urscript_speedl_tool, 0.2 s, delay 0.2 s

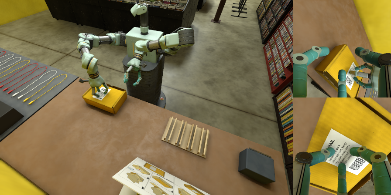R -316 674 612, -1 100 -3, 40 3 92, 37, tips 0 -26 146, 23 13 147, -23 13 147. L -110 577 622, -33 56 -76, -22 -83 -51, 60, tips 0 38 146, 33 -19 147, -33 -19 147. Base. Camera 768, 0 76 65, 100 0 0

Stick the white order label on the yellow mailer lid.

speedl(in_tool([0.001, 0.092, -0.014, 0.00, 0.00, 0.00]), a=5) # right
rq_move(192) # right
set_thumb([0.000, 0.000, 0.000]) # right
set_index([0.000, 0.000, 0.000]) # right
set_middle([0.000, 0.000, 0.000]) # right
speedl(in_tool([0.002, 0.001, 0.006, 0.00, -0.01, -0.01]), a=5) # left
rq_move(147) # left
set_thumb([0.000, 0.000, 0.000]) # left
set_index([0.000, 0.000, 0.000]) # left
set_middle([0.000, 0.000, 0.000]) # left
set_base([0.000, 0.000, 0.00])
